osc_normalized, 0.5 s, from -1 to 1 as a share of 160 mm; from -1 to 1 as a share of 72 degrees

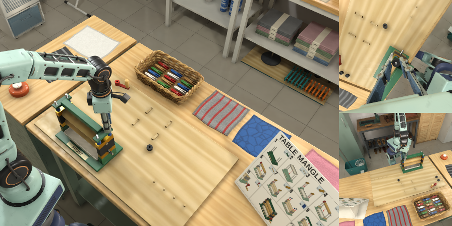R 343 -162 230, -1 0 -100, -89 -45 1, 29. Base. Camera -270 -619 1253, 58 20 -79, 37 -93 3

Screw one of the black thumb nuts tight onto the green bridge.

[-0.010, -0.042, 0.002, 0.000, 0.000, 0.156, 0.74, 0.000, 0.000, 0.000]
